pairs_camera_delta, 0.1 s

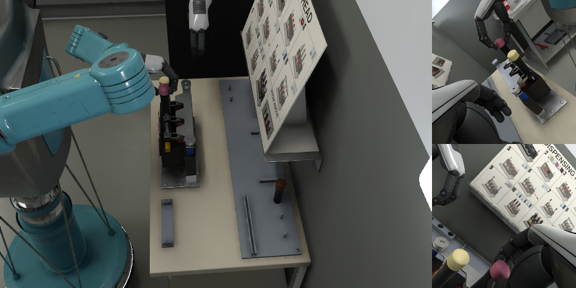R -133 -137 1182, 31 61 73, 95 -20 -24, 21, tips 16 29 124, 24 66 125, 7 65 125. L -53 -278 1344, -1 64 77, -9 -77 64, 42, tips 15 -18 124, 24 -75 126, 7 -75 125. Base. Camera 1075, 2 -64 -77

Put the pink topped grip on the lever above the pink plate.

R: position x=+0 y=+13 z=+16 rotation rx=+0.1 ry=+0.1 rz=+0.0 grip=-15 thumb thumb_x=+2 thumb_y=+19 thumb_z=-6 index index_x=-1 index_y=-9 index_z=-2 middle middle_x=+0 middle_y=-10 middle_z=-4 | L: position x=+0 y=+0 z=+0 grip=+1 thumb thumb_x=+0 thumb_y=+0 thumb_z=+0 index index_x=+0 index_y=+0 index_z=+0 middle middle_x=+0 middle_y=+0 middle_z=+0 | base forward=+0 left=+0 turn_left=+0.0
